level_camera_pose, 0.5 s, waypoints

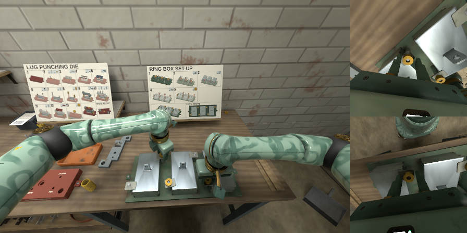R 127 487 189, 0 100 0, -100 0 -9, 36. L -58 487 299, -1 100 -1, 63 0 -78, 36. Base. Camera 572, 0 65 76, 100 0 0
R532622297500600500400500491036 L485622325499600499563500422036 B500500500

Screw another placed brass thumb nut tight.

R532622297500600500460500409036 L485621325499600500599501514036
